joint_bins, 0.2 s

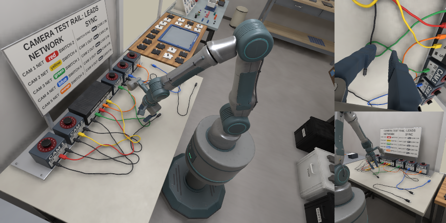R joints 3 11 129 -29 27 153, 481 -80 75, 25 -24 -94, 70 -63 34, 34. Torso joints 56. Base. Camera 506 563 842, -16 -65 -74, -98 5 17

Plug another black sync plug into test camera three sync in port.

128 127 129 128 128 128 95 128 109 120 128
